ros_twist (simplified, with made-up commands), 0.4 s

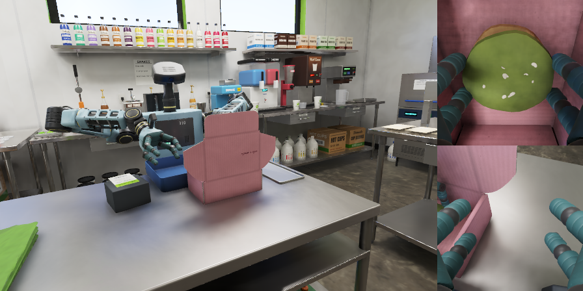R 522 -153 165, 83 29 -47, 33 -94 0, 70, tips 19 -43 131, 19 43 131, -19 43 131, -19 -43 131. L 549 46 41, 0 0 -100, 100 -1 0, 74, tips 19 43 131, 19 -47 131, -19 -45 131, -19 44 131. Base. Camera 1343 -354 390, -88 42 -24, 44 90 -5

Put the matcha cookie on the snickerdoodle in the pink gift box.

right_twist: {linear: {x: 0.000, y: 0.000, z: 0.000}, angular: {x: 0.00, y: 0.00, z: 0.00}}
right_gripper: {position: 0.069}
right_thumb: {thumb_x: 0.000, thumb_y: 0.000, thumb_z: 0.000}
right_index: {index_x: 0.000, index_y: 0.000, index_z: 0.000}
right_middle: {middle_x: 0.000, middle_y: 0.000, middle_z: 0.000}
right_ring: {ring_x: 0.000, ring_y: 0.000, ring_z: 0.000}
left_twist: {linear: {x: -0.001, y: 0.001, z: 0.000}, angular: {x: 0.00, y: 0.00, z: 0.00}}
left_gripper: {position: 0.081}
left_thumb: {thumb_x: 0.000, thumb_y: 0.025, thumb_z: 0.000}
left_index: {index_x: 0.000, index_y: -0.032, index_z: -0.001}
left_middle: {middle_x: 0.000, middle_y: -0.037, middle_z: 0.000}
left_ring: {ring_x: 0.000, ring_y: 0.036, ring_z: 0.000}
cmd_vel: {linear: {x: 0.000, y: 0.000}, angular: {z: 0.000}}
